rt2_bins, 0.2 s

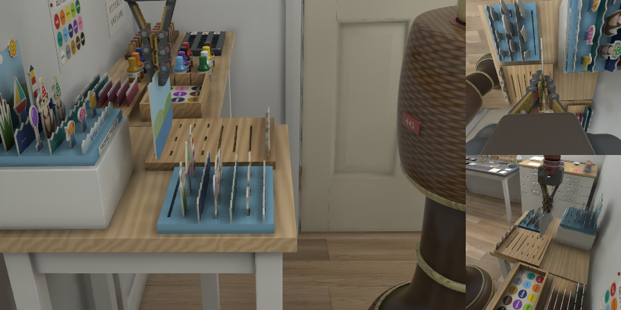R 694 34 979, -1 -1 -100, 95 -31 -1, 1. Camera 808 943 1261, -22 -87 -43, -96 26 -4

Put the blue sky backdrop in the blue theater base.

0 130 166 128 128 128 128 255
